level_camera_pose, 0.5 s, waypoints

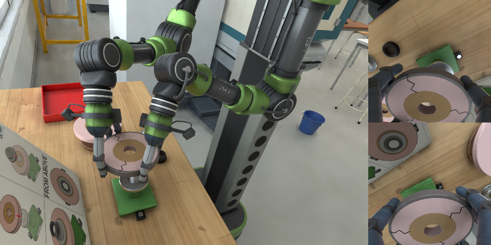R -127 444 431, 12 99 4, -3 -4 100, 105, tips 0 -62 146, 12 53 148, -12 69 145. L -21 445 426, -11 99 6, -15 4 -99, 106, tips 0 62 145, 12 -54 148, -12 -67 146. Base. Camera 577, 9 60 80, 99 -15 0
R468611358512599504497496600105t500500500i500500500m500500500 L495611356489599506485504401106t500500500i500500500m500500500 B500500500

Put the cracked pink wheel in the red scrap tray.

R453609382513599503508496600092t500502500i500503500m500490502 L477609378490599507473504404094t500495501i500499499m500511502
